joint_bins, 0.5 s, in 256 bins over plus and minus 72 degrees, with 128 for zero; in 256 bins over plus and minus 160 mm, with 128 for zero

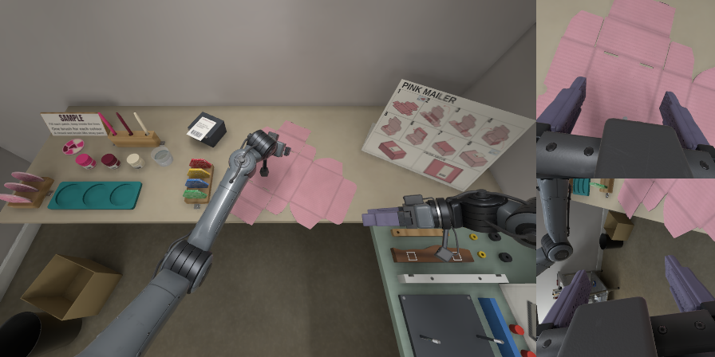R joints 0 91 -14 121 -36 37 113, 386 -265 240, 12 83 -54, 38 -54 -75, 94. L joints 38 -8 -24 65 -15 -64 20, 703 -29 116, 57 -23 -79, -38 -92 0, 94. Torso joints 618. Base. Head 0 62. Camera 224 0 752, 47 0 -88, 0 -100 0

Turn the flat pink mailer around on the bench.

172 101 79 130 116 69 136 255 128 128 128 128 129 128 127 255 129 128 128 128 128 128
